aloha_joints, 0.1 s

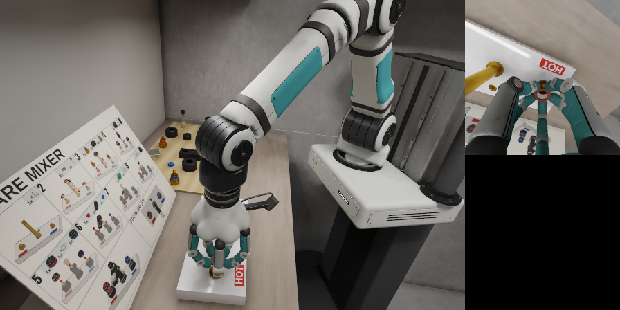R joints -33 26 99 0 55 -14, 519 294 68, 0 0 -100, 69 73 0, 24, tips 0 -20 147, 19 -6 146, 12 16 146, -12 16 147, -19 -6 146. Torso joints 583. Base. Camera 577 654 501, -17 -86 -48, -99 15 7
[-0.570, 0.454, 1.728, -0.004, 0.959, -0.240, 0.15, 0.000, -0.020, 0.147, 0.019, -0.006, 0.146, 0.012, 0.016, 0.146, -0.012, 0.016, 0.147, -0.019, -0.006, 0.146, 0.583, 0.000, 0.000, 0.000]

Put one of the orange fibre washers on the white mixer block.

[-0.569, 0.461, 1.725, -0.004, 0.954, -0.241, 0.06, 0.000, -0.011, 0.142, 0.008, -0.002, 0.140, 0.005, 0.006, 0.141, -0.003, 0.006, 0.141, -0.008, -0.004, 0.140, 0.583, 0.000, 0.000, 0.000]
